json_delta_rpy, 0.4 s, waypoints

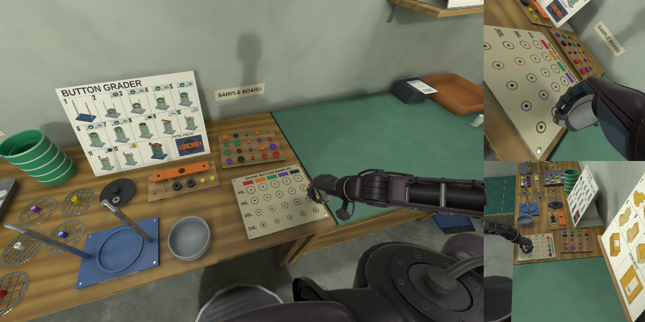R 312 -339 48, 1 -1 -100, 97 23 0, 8, tips 13 29 105, 20 50 105, 5 49 105, -8 35 48, -18 34 44. Base. Head -20 51. Camera 121 -29 582, 59 -21 -78, -34 -94 0

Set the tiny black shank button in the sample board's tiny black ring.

{"arm": {"position": {"x": -26.6, "y": 0.2, "z": -11.3}, "rotation": {"roll": 0.2, "pitch": 0.3, "yaw": 2.9}, "grip": 0.00, "thumb": {"thumb_x": -0.2, "thumb_y": 8.1, "thumb_z": -2.8}, "index": {"index_x": -1.4, "index_y": -3.9, "index_z": -0.9}, "middle": {"middle_x": 0.7, "middle_y": -2.9, "middle_z": -1.2}, "ring": {"ring_x": -0.1, "ring_y": -0.3, "ring_z": 0.2}, "little": {"little_x": 0.2, "little_y": 0.0, "little_z": 0.0}}, "head": {"pan": 0.1, "tilt": 0.0}}
